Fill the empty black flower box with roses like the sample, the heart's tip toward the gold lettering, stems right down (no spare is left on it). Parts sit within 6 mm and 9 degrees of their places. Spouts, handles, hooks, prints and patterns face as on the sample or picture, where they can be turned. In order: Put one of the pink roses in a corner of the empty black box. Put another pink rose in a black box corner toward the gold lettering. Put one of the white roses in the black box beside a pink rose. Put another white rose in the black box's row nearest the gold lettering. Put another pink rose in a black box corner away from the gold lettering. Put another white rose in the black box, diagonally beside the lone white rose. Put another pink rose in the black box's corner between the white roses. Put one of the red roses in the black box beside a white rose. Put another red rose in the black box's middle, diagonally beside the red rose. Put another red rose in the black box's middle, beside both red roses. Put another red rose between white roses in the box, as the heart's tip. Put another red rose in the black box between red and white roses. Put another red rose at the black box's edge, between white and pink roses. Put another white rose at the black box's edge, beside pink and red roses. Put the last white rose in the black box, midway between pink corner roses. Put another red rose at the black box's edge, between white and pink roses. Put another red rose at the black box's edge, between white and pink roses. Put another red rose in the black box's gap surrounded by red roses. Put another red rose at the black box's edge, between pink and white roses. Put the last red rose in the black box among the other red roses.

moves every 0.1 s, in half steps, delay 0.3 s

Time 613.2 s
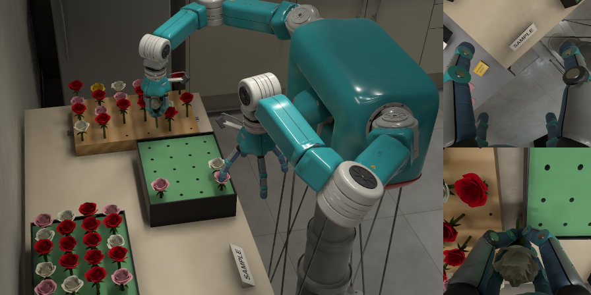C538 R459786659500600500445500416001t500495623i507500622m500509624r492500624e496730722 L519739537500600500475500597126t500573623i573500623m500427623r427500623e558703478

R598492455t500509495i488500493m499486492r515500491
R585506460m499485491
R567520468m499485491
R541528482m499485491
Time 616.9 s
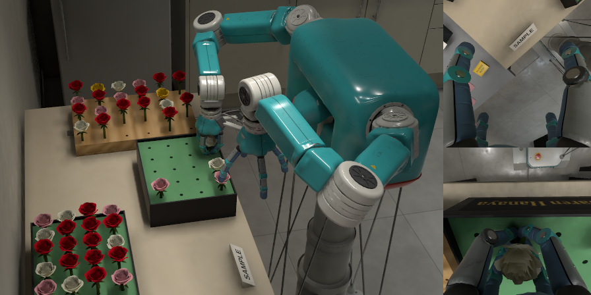C538 R496805642500600500446500416007t500491623i510500623m500512624r490500623e496745714 L519740537500600500475500597126t500573623i573500623m500427623r427500623e558703478

R500486500m500514500
R500484500
R502482502
R502482502
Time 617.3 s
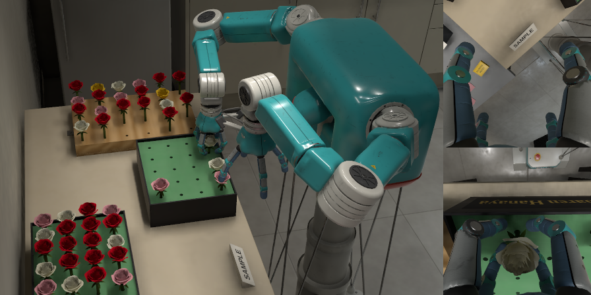C538 R496803642500600500446500416045t500471624i527500623m500529624r473500623e495744714 L519739537500600500475500597126t500573623i573500623m500427623r427500623e558703478

R502482500
R502480500
R502474500
R500466500
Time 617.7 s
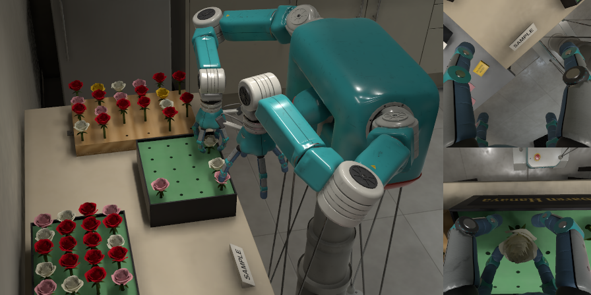C538 R496800642500600500445500416054t500466623i533500623m500534624r467500623e495742714 L519739537500600500475500597126t500573623i573500623m500427623r427500623e558703478

R498454504
R491442511
R467448531
R443462554
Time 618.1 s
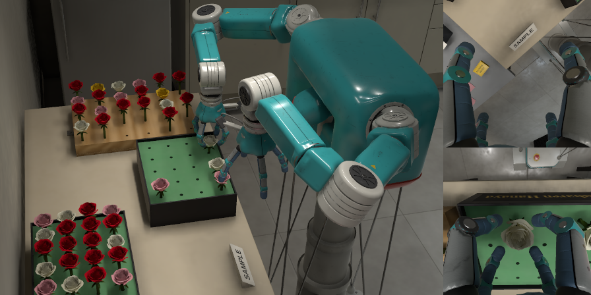C538 R496794642500600500446500416054t500466623i533500623m500534624r467500623e494739714 L519739537500600500475500597126t500573623i573500623m500427623r427500623e558703478

R428476567
R422484572
R420490572
R418494572
